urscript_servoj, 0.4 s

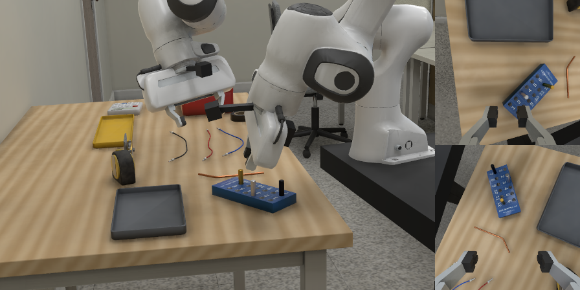R joints -112 -26 121 118 55 72 57, 570 -154 147, -23 45 -86, 96 27 -12, 80. L joints 11 10 21 142 9 4 13, 529 71 115, 30 -27 -91, -20 -96 22, 26. Camera 834 1124 454, -22 -94 -28, -97 24 -5
servoj([-1.9468, -0.4481, 2.1064, 2.0632, 0.9521, 1.2500, 0.9870]) # right
rq_move(0) # right
servoj([0.1962, 0.1803, 0.3626, 2.4827, 0.1549, 0.0783, 0.2265]) # left
rq_move(173) # left

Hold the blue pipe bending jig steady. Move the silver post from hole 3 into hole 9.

servoj([-2.0881, -0.5743, 2.2945, 1.9967, 1.1191, 1.3126, 0.6976]) # right
servoj([0.3957, 0.2561, 0.1991, 2.4750, -0.1048, -0.0834, 0.1015]) # left
